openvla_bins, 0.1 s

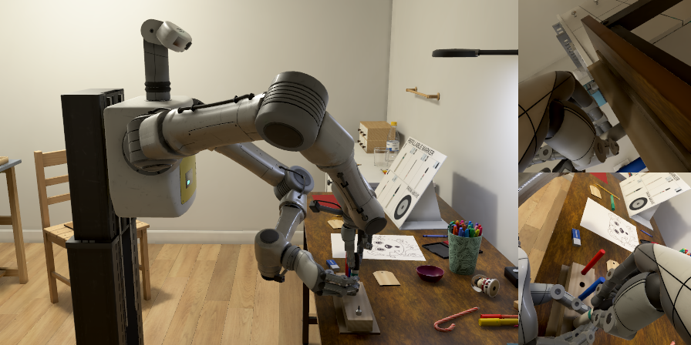R 229 216 1249, 1 97 23, 39 -21 90, 8, tips 16 37 134, 26 55 135, 7 66 135, -11 47 60. L 227 280 1256, 98 18 9, -3 -33 94, 11, tips 16 -32 134, 18 -60 135, 6 -59 135, -11 -58 131. Base. Camera 622, -1 -97 -23

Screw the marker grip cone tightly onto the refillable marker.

128 128 128 129 146 132 0 128 128 128 128 128 128 128 128 128 128 128 128 128 128 128 128 128 128 0 128 128 128 128 128 128 128 128 128 128 128 128 128 128 128
